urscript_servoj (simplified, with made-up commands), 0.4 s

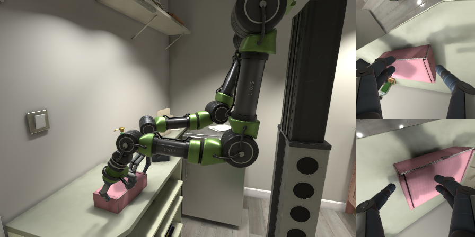R joints -31 18 71 -17 -92 -45, 550 62 75, 25 39 -89, 13 89 43, 82, tips 0 -51 146, 12 46 147, -12 50 147. L joints 10 -2 99 -7 -65 -119, 528 246 102, 22 -43 -88, 51 81 -27, 84, tips 0 51 146, 12 -50 147, -12 -50 147. Torso joints 801. Base. Camera 106 833 540, 29 -93 -23, -95 -30 0
right: servoj([-0.5493, 0.3134, 1.2405, -0.2984, -1.6017, -0.7777])
right: rq_move(90)
right: set_thumb([0.000, -0.051, 0.146])
right: set_index([0.012, 0.046, 0.147])
right: set_middle([-0.012, 0.050, 0.147])
left: servoj([0.1718, -0.0418, 1.7263, -0.1185, -1.1354, -2.0770])
left: rq_move(85)
left: set_thumb([0.000, 0.051, 0.146])
left: set_index([0.012, -0.050, 0.147])
left: set_middle([-0.012, -0.050, 0.147])
set_torso([0.801])
set_base([0.000, 0.000, 0.0000])

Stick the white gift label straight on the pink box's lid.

right: servoj([-0.3182, 0.1917, 1.5305, -0.1322, -1.8430, -0.8907])
right: rq_move(136)
right: set_thumb([0.000, -0.040, 0.146])
right: set_index([0.012, 0.033, 0.147])
right: set_middle([-0.012, 0.037, 0.147])
left: servoj([0.1547, 0.3784, 1.3187, -0.0667, -1.5861, -1.8279])
left: rq_move(128)
left: set_thumb([0.000, 0.041, 0.146])
left: set_index([0.012, -0.039, 0.147])
left: set_middle([-0.012, -0.038, 0.147])
set_base([0.000, 0.000, 0.0003])
